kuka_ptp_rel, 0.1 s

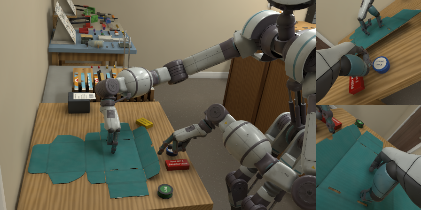R joints 73 24 -54 70 83 -73 -59, 785 -43 822, 1 0 -100, 2 100 0, 44, tips 21 13 153, 21 101 154, 8 54 91. L joints 38 38 -53 133 -1 -87 62, 513 72 822, 11 -1 -99, -99 1 -11, 0, tips 44 -96 117, 39 -137 149, 8 -50 80. Torso joints 491. Base. Camera 949 1169 1610, -25 -87 -43, -97 24 9

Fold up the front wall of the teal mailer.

R: PTP_REL {A1 0.00, A2 -0.01, A3 0.01, A4 -0.07, A5 0.03, A6 0.00, A7 -0.07}
R: GRIP(41.4)
R: SET_middle({middle_x 0.0, middle_y -0.1, middle_z 1.5})
L: PTP_REL {A1 -0.40, A2 0.71, A3 -0.03, A4 -0.29, A5 -0.87, A6 1.41, A7 0.31}
